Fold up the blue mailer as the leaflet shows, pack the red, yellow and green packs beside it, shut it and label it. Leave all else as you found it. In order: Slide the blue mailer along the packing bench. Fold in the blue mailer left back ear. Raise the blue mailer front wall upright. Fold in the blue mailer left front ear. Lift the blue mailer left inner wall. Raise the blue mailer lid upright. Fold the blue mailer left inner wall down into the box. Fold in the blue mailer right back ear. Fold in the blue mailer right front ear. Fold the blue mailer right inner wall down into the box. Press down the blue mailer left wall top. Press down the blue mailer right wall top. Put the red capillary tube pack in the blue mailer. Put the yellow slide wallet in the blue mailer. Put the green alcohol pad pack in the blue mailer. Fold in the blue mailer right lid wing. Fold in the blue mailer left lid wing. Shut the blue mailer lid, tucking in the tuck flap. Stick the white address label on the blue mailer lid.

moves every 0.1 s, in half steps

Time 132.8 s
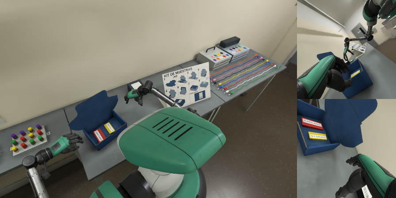C547 R488708434507599514405502531095t515491624i521600626m504603626r487604622l472602603e577696394 L414707350549574546446567449026t515474624i521433625m504433625r487432622l473430609e427701256

R557500604506560499500
R559500603506560499500
R562502601505562497500
R566504600504564498500
R565510598503564497500
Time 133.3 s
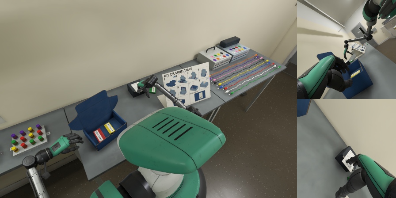C547 R505708461515598512438500578095t515491624i521600626m504603626r487604622l472602603e578694396 L414707350549574546446567449026t515474624i521433625m504433625r487432622l473430609e427701256

R562518595502566495500
R555528596504566494500
R549538596504564494500
R542546595503564492500
R532550589501560493500
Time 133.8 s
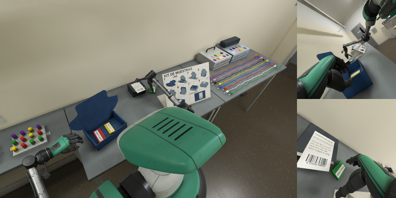C547 R520716487523597501495501600095t515491624i521600626m504603626r487604622l472602603e565690401 L414707350549574546446567449026t515474624i521433625m504433625r487432622l473430609e427701256

R517534556502538495500
R505512520
hold
R498500496
R497504499499500498500r500499500
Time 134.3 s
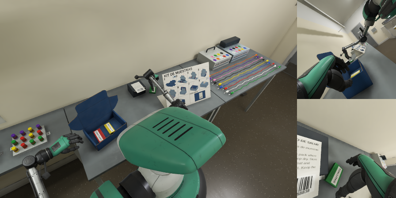C547 R523721494525597497511500599095t515491624i521600626m504603626r487604622l472602603e557687403 L414707350549574546446567449026t515474624i521433625m504433625r487432622l473430609e427701256

R493524503499504498500
R490544507500506500500
R492548506500504500500
R496540502
R498536501
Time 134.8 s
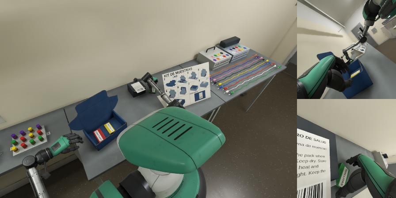C547 R521730496526597496515500599095t515491624i521600626m504603626r487603622l472602603e553687402 L414707350549574546446567449026t515474624i521433625m504433625r487432622l473430609e427701256

R500532500
R500520500
hold
Ri501504499
R502506499t500503500i501503499m500499499r500498500 L501500502
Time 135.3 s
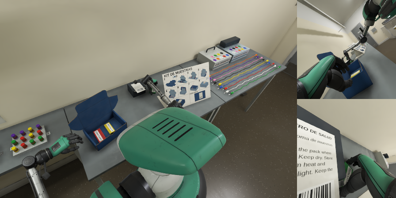C547 R521734496526597497515499599096t515491624i520600626m504603626r487603622l472602603e552688402 L414707350549574546446567449026t515474624i521433625m504433625r487432622l473430609e427701256

Rt500506501i501499500m500496500r500496500l500498501
Rt500506501i501497500m500495500r500496500
Rt501506500i501495500m500495500r500496500
Ri501494500m500495500r500496500
Rt501505500i501493501m500495500r500496500
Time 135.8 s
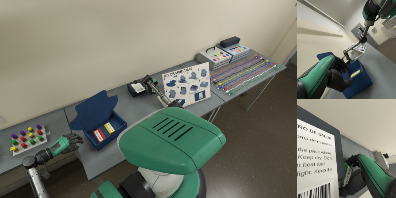C547 R521734496526597497515499599088t514496624i520601624m504596625r487597622l472600604e552688402 L414707350549574546446567449026t515474624i521433625m504433625r487432622l473430609e427701256

Rt501507501i501491501m500495500r500495500l500503499
Rt501508501i501491501m500495500r500495500
Rm500495500r500495500
Ri501491501m500495500r500495500
Rt501505500m500495500r500495500
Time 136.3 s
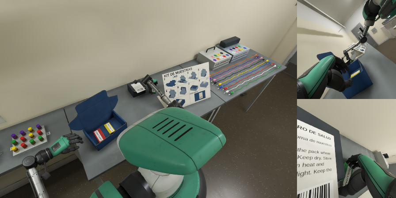C547 R521734496526597497515499599077t514500624i520597624m504589625r488589622l473601604e552688402 L414707350549574546446567449026t515474624i521433625m504433625r487432622l473430609e427701256

Rt501501500i501491501m500501500r500495500
Rt501500500m500501500r500495500
Rr500501500
Ri500492501r500501500
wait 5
Rt501506501i501496501m500499500l499499501
Rt501512501i501493501m500497500r500499500
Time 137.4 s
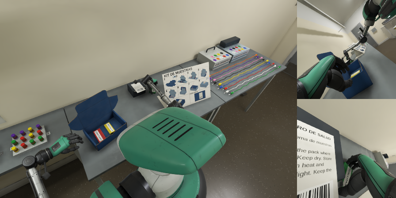C547 R521734496526597498515499599076t514500624i520593625m504589625r487587622l472601604e552688402 L414707350549574546446567449026t515474624i521433625m504433625r487432622l473430609e427701256

R501506497t501517501i501490501m500496500r500498500
R501484497
R501456497t501513500m500493499r500497500
R501432502r500497500l500501500
R500428500t500512500
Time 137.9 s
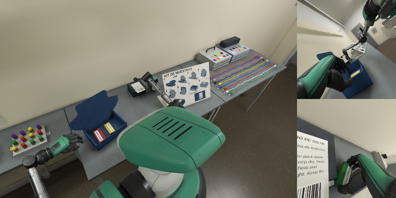C547 R521726496526597496515500599070t515505625i521590626m504589625r487585622l472601604e553687403 L414707350549574546446567449026t515474624i521433625m504433625r487432622l473430609e427701256

R499452498
Rr501498500l500499501
hold
hold
R497490466501484502500
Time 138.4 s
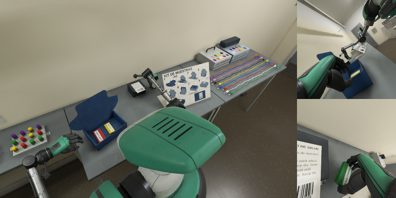C547 R521720496526597496515500599070t515505625i521589626m504589625r488584622l472599605e553685404 L414707350549574546446567449026t515474624i521433625m504433625r487432622l473430609e427701256

R496478429502464504500i499494500l500501499
R495472408502454504500
R484470395502446504500t499513499r499500500l500503499e600526469
R471472385502440504500l501487505
R455476384502438504500l500491504
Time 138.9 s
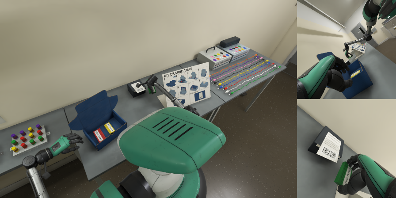C547 R517713472522597510471496596070t515505624i520589625m504589625r487584622l472597606e578694395 L414707350549574546446567449026t515474624i521433625m504433625r487432622l473430609e427702256

R443482387501438502500t499512500r501500500l500499500
R433488392501438502500l500496501
R426492398501440502500
R422496402503442501500
R418500404503442501500
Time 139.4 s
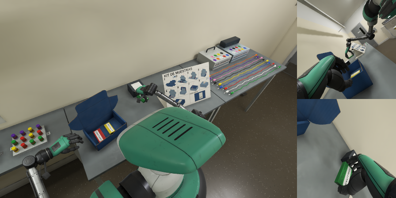C547 R498710444512597523425494566070t514504624i520589625m504589625r488584622l472588609e584697391 L414707350549574546446567449026t515474624i521433625m504433625r487432622l473430609e427701256

R418500404502440499500
R418500404502438499500
R418498404502438499500
R418496404501436497500
R418494404501434497500
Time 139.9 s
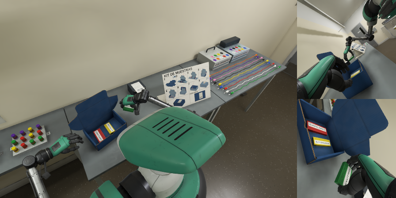C547 R476710419499596528401495515070t514504624i520589625m504589625r488584622l472587609e576699393 L414707350549574546446567449026t515474624i521433625m504433625r487432622l473430609e427701256

R415494407501432497500
R410492411500432496500
R407492418500434496500
R401492425498434496500
R403502433498440496500
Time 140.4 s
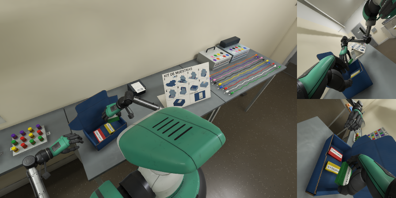C547 R451708397487596524411499455070t514504624i520589625m504589625r488584622l472587609e552698395 L414707350549574546446567449026t515474624i521433625m504433625r487432622l473430609e427701256

R421528448498452496500
R446558463499466498500
R475580483
R494586496500496500500
R502570499
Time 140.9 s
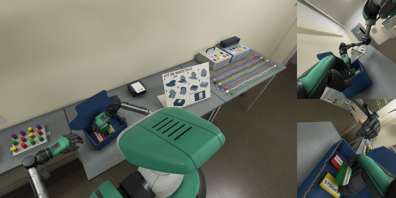C547 R438724388484597519426501433070t514504624i520589625m504589625r488584622l472587609e541700391 L414707350549574546446567449026t515474624i521433625m504433625r487432622l473430609e427702256

R502546499t501508500i500496500m501496499
R500522500501500502500t500502500i500499500m500499500
R503512501t500499500i500501500m500501500r500501501l500501500
Ri500502500m500502500r500502501
Rt500499500i500503500m500502500r500503501
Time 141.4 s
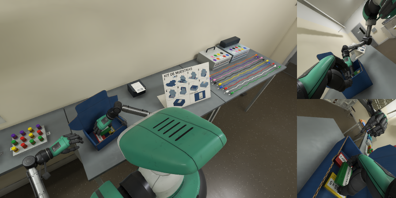C547 R438729388481596519426499433073t514502624i520590625m504591625r488584621l472588609e543701390 L414707350549574546446567449026t515474624i521433625m504433625r487432622l473430609e427701256

Rt500498500i500503500m500503500r500504500l501501500
Rt500493500i500508500m500506500r500510500l500507498
Ri501509500r500513500l500510496
Rt501496500i502508499r500513500
Ri502505499r500508500
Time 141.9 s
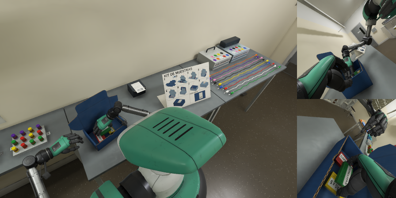C547 R438729389481596519426499433088t514495624i519599625m504597625r487598621l473596606e543702390 L414707350549574546446567449026t515474624i521433625m504433625r487432622l473430609e427702256

Ri503503499m500501500r500502500
Rr500498500
Rt500501500i502500500
Ri502498501
R500502500i502497501
R500492500i502496501
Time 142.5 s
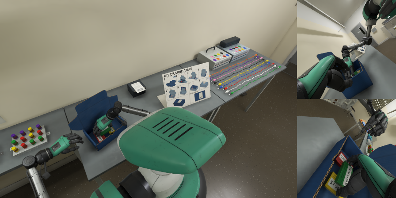C547 R438729388482597519426499433089t515496624i521603625m504598625r487598621l473597606e543702390 L414707350549574546446567449026t515474624i521433625m504433625r487432622l473430609e427702256

R500470500i502495501
R500428500i500496501
R506398504496500502500i499498500
R525400517487498506500i498500500
R550424532475496512500t500505500i499497500m500496500r500495500l500496502
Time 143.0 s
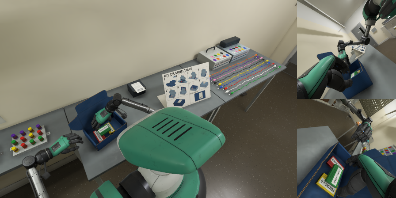C547 R440711390480597516426496433086t515496624i522597625m504598625r487598621l473597606e542697394 L414707350549574546446567449026t515474624i521433625m504433625r487432622l473430609e427701256

R580460549460492518500t500511500i499491500m500490500r500489500l500491503
R599488562450490525500t500513500i500488500m500488500r500487500l500489503e588532490
R606502568446490527500t500512500i500489500m500488500r500487500l500490501e583534479
R605506566446492525500t500512500i500489500m500488500r500487500l500488500
R603504565446492525500t500511500i500488500m500488500r500488500l500489500
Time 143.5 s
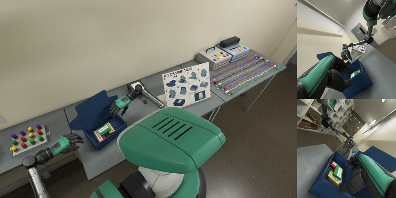C547 R465705403460587473438452438053t515513624i521582626m504581625r487580621l473581609e562703391 L414707350549574546446567449026t515474624i521433625m504433625r487432622l473430609e427702256

R590506557454492524500t500510500i500488500m500488500r500488500l500489500
R553504533474494514500t500509500m500495500r500496500l500495500
R518504509t500502500i500494500m500495500r500496500l500496500
Rt500503500m500496500
Rt500501500m500499500
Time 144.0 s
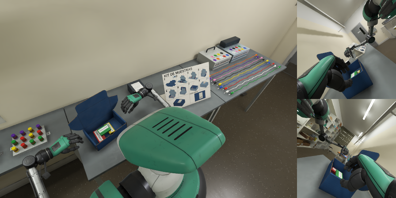C547 R477705410452574454447433448030t515523624i521568626m504569625r487569621l473570609e566704389 L414707350549574546446567449026t515474624i521433625m504433625r487432622l473430609e427702256

R500500500t500499500m500499500r500500501
Rt500501500i500499500r500500501 Lt500501500i500499500m500498500r500499500l500499500
Rt500501500 L502480508491486491500t500503500i500497500m500497500r500497500l500497500
Rt500504500i500498500m500499500r500499499 L501454517479464479500i500497500m500497500
Rt500502500i500500499 L504436522472452473500
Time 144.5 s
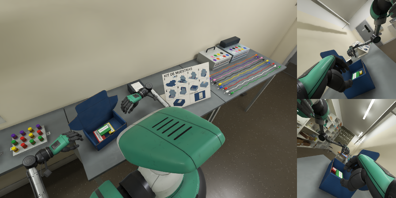C547 R477705410452574454447433448027t515525624i521567626m504568625r488568622l473570609e566704389 L414702352548574547458566438031t515476624i521431625m504430625r487430622l473427609e427701253

Ri500501500 L505432524470448472500
Ri500501500 L501434526470448472500
L498440529471448471500
L490448535471448471500
L477454541471448471500
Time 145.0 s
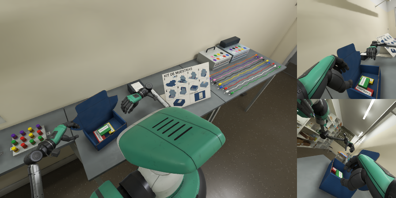C547 R477705410452574454447433448026t515526624i521567625m504567625r488567621l473570609e566704389 L413686360545576547510548413032t515477624i521430625m504430625r487429622l473427609e422694245

L468460546471448471500
L464466550471446471500
R497496512487512486500 L463470553470446472500
R492488530470530470500 L467470557469446475500
R489484543460540461500 L500480571467456491500
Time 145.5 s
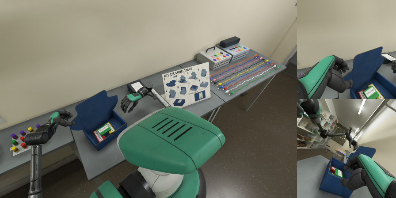C547 R476704413455574451435435461026t515526624i521567625m504567625r488568621l473570609e566703390 L404677373543578546560514421032t515477624i521430625m504430625r487429622l473427609e414683258

R490484544459542459500 L542492586464470512500
R489484543459540459500 L568500590465484525500
R489482543460540461500 L575504582468492530500t500498500i500501500m500501500r500501500l500501500
R491482542460542461500 L576508573472496530500t500494500i500505500m500505500r500505500l500505500
R491482542459542459500 L570508567475496527500
